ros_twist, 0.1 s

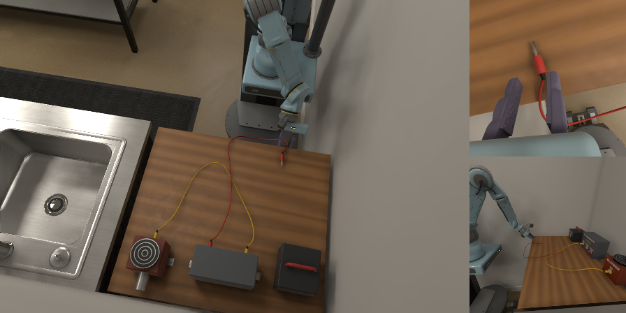R 511 89 57, 73 -6 -68, -8 -100 1, 30. Base. Camera 1098 -10 1129, -42 -5 -90, -17 98 2

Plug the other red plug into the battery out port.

twist: {linear: {x: 0.008, y: 0.001, z: -0.010}, angular: {x: -0.01, y: 0.06, z: 0.09}}
gripper: {position: 0.030}
cmd_vel: {linear: {x: 0.000, y: 0.000}, angular: {z: 0.00}}
